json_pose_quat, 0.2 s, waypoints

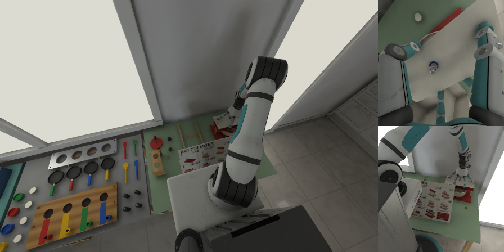R 513 -320 959, 0 0 -100, -100 2 0, 118, tips 0 -73 147, 100 -33 139, 38 52 147, -38 52 147, -98 -33 140. Base. Camera 11 164 1794, 54 -16 -83, -28 -96 0
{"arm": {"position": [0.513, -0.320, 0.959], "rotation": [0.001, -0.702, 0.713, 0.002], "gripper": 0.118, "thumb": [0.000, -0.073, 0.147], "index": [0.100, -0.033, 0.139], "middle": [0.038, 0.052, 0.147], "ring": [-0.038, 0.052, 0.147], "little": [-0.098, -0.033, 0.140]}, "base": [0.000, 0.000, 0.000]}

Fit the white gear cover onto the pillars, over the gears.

{"arm": {"gripper": 0.105, "thumb": [0.000, -0.074, 0.147], "index": [0.099, -0.033, 0.139], "middle": [0.039, 0.052, 0.147], "ring": [-0.039, 0.052, 0.147], "little": [-0.097, -0.033, 0.140]}}
